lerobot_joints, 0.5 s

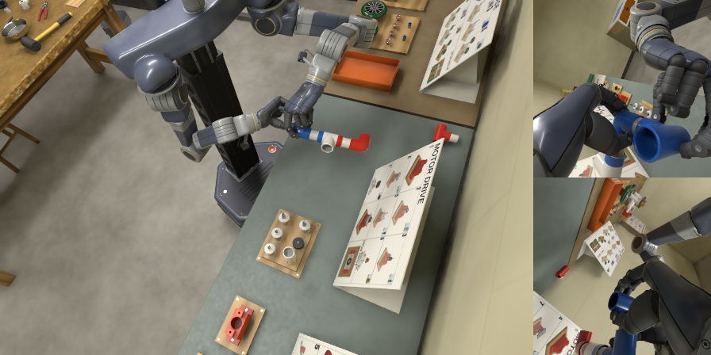R joints 48 0 -65 132 56 -66 -126, 386 41 231, 87 48 -11, -49 87 -5, 27, tips 14 24 124, 23 65 125, 6 68 125, -10 43 56, -22 42 51. L joints 35 77 -60 104 97 -70 -41, 431 -12 269, 31 -28 -91, 19 96 -22, 25, tips 15 -25 124, 24 -65 126, 7 -65 125, -10 -43 56, -22 -42 51. Torso joints 557. Base. Camera 886 -389 1072, -45 22 -87, 68 72 -16
{"right_j1.pos": 48.4, "right_j2.pos": 0.2, "right_j3.pos": -65.0, "right_j4.pos": 132.5, "right_j5.pos": 55.8, "right_j6.pos": -66.5, "right_j7.pos": -126.2, "right_grip.pos": 29, "right_thumb_x.pos": 14.2, "right_thumb_y.pos": 24.1, "right_thumb_z.pos": 123.9, "right_index_x.pos": 23.5, "right_index_y.pos": 64.8, "right_index_z.pos": 125.4, "right_middle_x.pos": 5.6, "right_middle_y.pos": 68.1, "right_middle_z.pos": 125.1, "right_ring_x.pos": -10.2, "right_ring_y.pos": 42.5, "right_ring_z.pos": 55.6, "right_little_x.pos": -22.0, "right_little_y.pos": 41.8, "right_little_z.pos": 50.6, "left_j1.pos": 34.8, "left_j2.pos": 77.0, "left_j3.pos": -60.4, "left_j4.pos": 104.5, "left_j5.pos": 97.3, "left_j6.pos": -69.5, "left_j7.pos": -40.5, "left_grip.pos": 26, "left_thumb_x.pos": 15.3, "left_thumb_y.pos": -24.7, "left_thumb_z.pos": 124.4, "left_index_x.pos": 23.8, "left_index_y.pos": -64.9, "left_index_z.pos": 125.7, "left_middle_x.pos": 7.2, "left_middle_y.pos": -64.9, "left_middle_z.pos": 125.4, "left_ring_x.pos": -10.0, "left_ring_y.pos": -43.3, "left_ring_z.pos": 55.9, "left_little_x.pos": -21.9, "left_little_y.pos": -42.1, "left_little_z.pos": 50.6, "t1.pos": 556.9, "forward.pos": 0.0, "left.pos": 0.0, "turn_left.pos": 0.0}

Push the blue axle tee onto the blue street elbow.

{"right_j1.pos": 47.3, "right_j2.pos": -2.4, "right_j3.pos": -65.6, "right_j4.pos": 132.8, "right_j5.pos": 52.9, "right_j6.pos": -65.9, "right_j7.pos": -127.0, "right_grip.pos": 13, "right_thumb_x.pos": 16.8, "right_thumb_y.pos": 54.9, "right_thumb_z.pos": 113.1, "right_index_x.pos": 21.1, "right_index_y.pos": 47.1, "right_index_z.pos": 119.2, "right_middle_x.pos": 5.2, "right_middle_y.pos": 51.8, "right_middle_z.pos": 118.7, "right_ring_x.pos": -10.3, "right_ring_y.pos": 42.8, "right_ring_z.pos": 55.3, "right_little_x.pos": -21.6, "right_little_y.pos": 41.8, "right_little_z.pos": 50.5, "left_j1.pos": 34.9, "left_j2.pos": 77.1, "left_j3.pos": -60.4, "left_j4.pos": 104.7, "left_j5.pos": 97.3, "left_j6.pos": -69.9, "left_j7.pos": -40.6, "left_grip.pos": 11, "left_thumb_x.pos": 16.2, "left_thumb_y.pos": -56.3, "left_thumb_z.pos": 113.4, "left_index_x.pos": 21.0, "left_index_y.pos": -44.6, "left_index_z.pos": 118.2, "left_middle_x.pos": 6.2, "left_middle_y.pos": -50.4, "left_middle_z.pos": 119.3, "left_ring_x.pos": -10.3, "left_ring_y.pos": -42.8, "left_ring_z.pos": 55.6, "left_little_x.pos": -21.6, "left_little_y.pos": -42.1, "left_little_z.pos": 50.5, "t1.pos": 557.0, "forward.pos": 0.0, "left.pos": 0.0, "turn_left.pos": 0.0}
